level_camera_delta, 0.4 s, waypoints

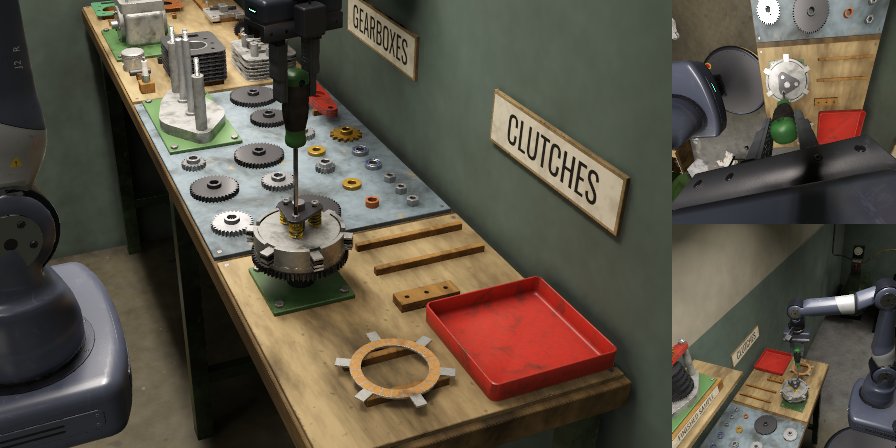R -50 408 1022, -1 100 -1, 82 1 58, 31. Base. Camera 715, 0 51 86, 100 0 0

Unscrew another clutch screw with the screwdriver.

R498502500500403500490
